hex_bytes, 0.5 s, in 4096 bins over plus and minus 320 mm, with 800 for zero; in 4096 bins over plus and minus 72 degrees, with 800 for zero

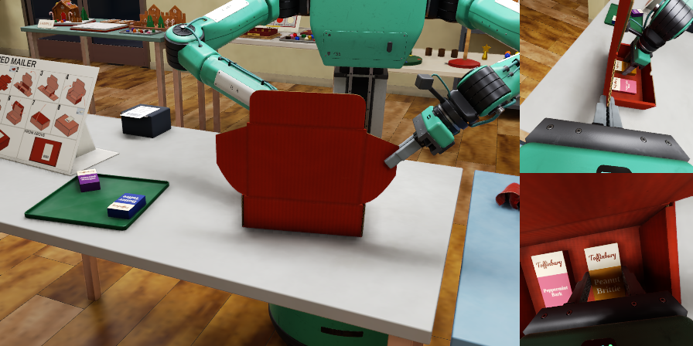R 56 544 1091, -3 98 -21, -99 0 15, 56. L 262 386 975, -70 70 13, 16 -2 99, 3. Base. Camera 567, 0 39 92, 100 0 0

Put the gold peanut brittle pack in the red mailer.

8057FD7FC8008008005DF800800800800800800F50800800800
